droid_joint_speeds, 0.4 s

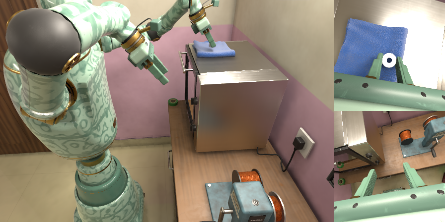R joints 152 39 -105 134 -108 94 -115, 377 -135 1258, 59 -1 -81, -2 -100 0, 61. L joints 92 28 -52 87 109 -135 94, 602 186 1240, 51 0 -86, -1 -100 0, 29. Torso joints 369. Camera 371 -726 1557, 1 80 -60, 100 -5 -4

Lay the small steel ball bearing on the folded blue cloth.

[0.00, 0.00, 0.00, 0.00, 0.00, 0.00, 0.00, 0.45, -0.09, -0.07, 0.08, -0.13, -0.20, 0.09, -0.18, 0.85, -0.001]
